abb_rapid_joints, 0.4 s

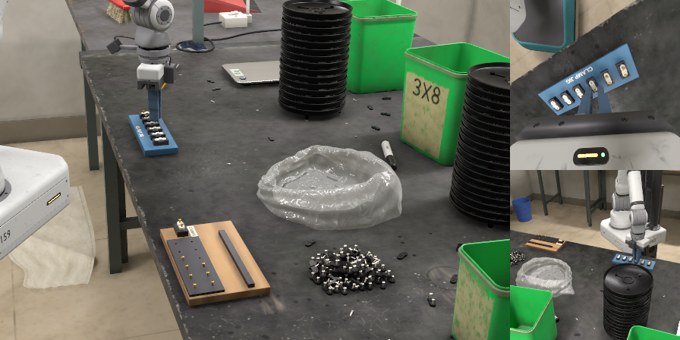R joints -64 21 119 0 41 52, 254 400 806, 0 0 -100, -20 98 0, 9. Torso joints 356. Camera 919 -1003 1385, -27 87 -42, 95 31 3
MoveAbsJ [-64.2,20.6,118.9,0.1,40.5,52.5], vmax, fine, tool0;
g_MoveTo 9.4;
Set_torso [355.6];

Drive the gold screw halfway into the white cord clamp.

MoveAbsJ [-64.3,20.8,118.6,-0.1,41.1,-2.3], vmax, fine, tool0;
g_MoveTo 9.7;
